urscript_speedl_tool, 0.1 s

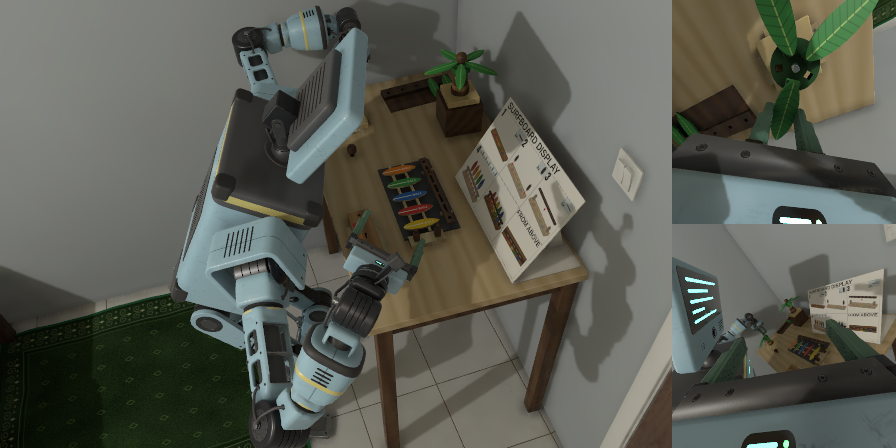R 17 943 819, 36 7 93, 85 39 -36, 110. L -66 1240 1754, 0 100 2, -92 0 39, 29. Base. Camera 1379, -7 74 67, 99 10 0

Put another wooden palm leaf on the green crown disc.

speedl(in_tool([0.000, 0.000, 0.000, 0.00, 0.00, 0.00]), a=5) # right
rq_move(0) # right
speedl(in_tool([-0.002, 0.004, 0.023, 0.00, 0.00, 0.00]), a=5) # left
rq_move(255) # left
set_base([0.000, 0.000, 0.00])
